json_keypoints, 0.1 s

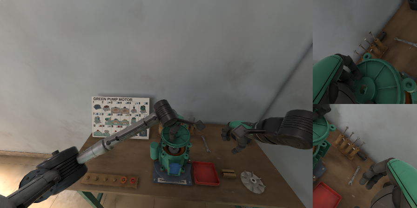R 400 -238 318, 1 -1 -100, 99 13 0, 39, tips 15 20 124, 24 74 126, 6 73 125, -10 40 66, -21 39 59. L 458 -36 283, 0 -1 -100, -94 34 -1, 25, tips 17 -20 108, 16 -75 108, 6 -45 62, -10 -43 56, -22 -42 51. Base. Camera 98 10 691, 82 9 -57, 11 -99 0
{"right": {"points": [399.5, -236.9, 438.1, 370.9, -241.9, 318.0, 429.4, -234.2, 318.3], "thumb": [15.4, 19.6, 124.4], "index": [23.5, 73.8, 125.6], "middle": [6.2, 73.4, 125.0], "ring": [-9.6, 40.1, 66.1], "little": [-21.0, 39.1, 59.4]}, "left": {"points": [457.8, -35.5, 402.6, 437.3, -28.7, 282.5, 479.5, -43.8, 282.8], "thumb": [17.1, -20.2, 108.0], "index": [16.2, -74.6, 108.3], "middle": [6.2, -45.4, 62.4], "ring": [-10.5, -42.7, 55.8], "little": [-22.0, -41.8, 50.9]}, "base": [0.0, 0.0, 0.000]}

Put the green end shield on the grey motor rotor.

{"right": {"points": [399.1, -236.9, 438.2, 370.6, -241.9, 318.1, 429.0, -234.3, 318.3], "thumb": [15.3, 19.9, 123.8], "index": [23.5, 73.8, 125.7], "ring": [-9.6, 40.0, 65.4], "little": [-20.8, 39.1, 59.4]}, "left": {"points": [459.5, -33.6, 398.2, 442.8, -30.4, 278.5, 471.2, -40.9, 278.1], "thumb": [18.0, -44.6, 96.1], "index": [20.7, -50.0, 96.2], "middle": [6.2, -44.5, 62.9], "ring": [-10.7, -42.9, 55.5], "little": [-21.3, -40.9, 51.5]}}
